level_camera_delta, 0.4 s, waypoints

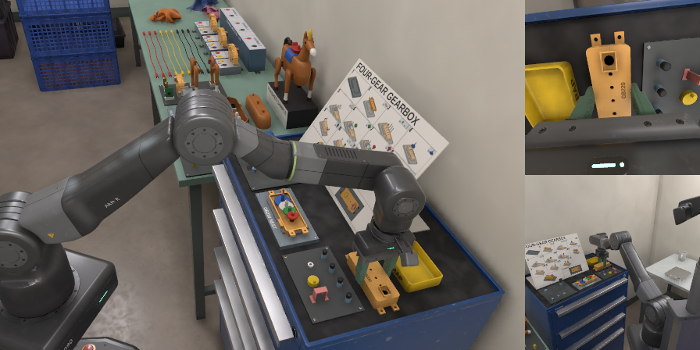R 280 745 618, 0 100 0, -95 0 -30, 53. Base. Camera 771, 4 62 78, 100 -6 0

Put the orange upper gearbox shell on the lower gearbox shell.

R483446519500500500490 B500500500
